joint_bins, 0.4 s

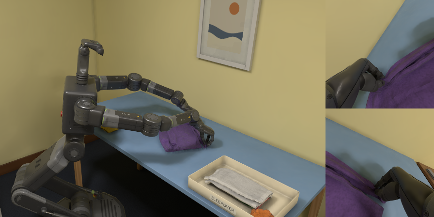R joints 87 15 -86 47 55 -53 45, 743 -139 798, 4 0 -100, 100 -5 4, 0, tips 14 37 125, 21 51 126, 2 50 126, -12 47 122, -28 49 109. L joints 95 13 -108 45 75 -43 43, 743 120 797, 4 0 -100, -100 5 -4, 0, tips 15 -38 125, 22 -53 126, 5 -52 125, -12 -47 122, -28 -49 109. Torso joints 209. Base. Camera 61 -1656 1721, 24 89 -40, 97 -24 3

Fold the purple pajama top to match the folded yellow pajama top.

133 145 127 164 117 116 147 0 128 128 128 128 128 128 128 128 128 128 128 128 128 128 128 138 140 124 157 113 124 151 0 128 128 128 128 128 128 128 128 128 128 128 128 128 128 128 128 128 128 128
